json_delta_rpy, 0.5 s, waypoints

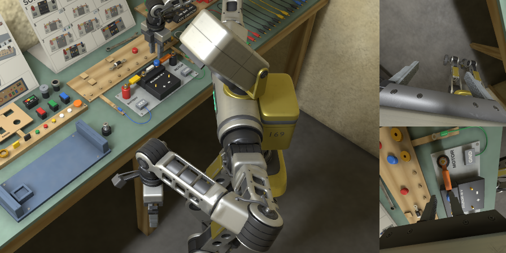R 282 -442 961, 0 0 -100, -70 71 0, 30. L 293 312 1115, 0 0 -100, 0 -100 0, 110. Base. Camera 277 1031 2279, -6 -64 -76, -100 5 4

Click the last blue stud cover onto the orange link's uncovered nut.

{"right": {"position": {"x": 6.2, "y": -149.2, "z": -44.9}}, "left": {"position": {"x": 0.1, "y": -0.4, "z": 0.1}}}
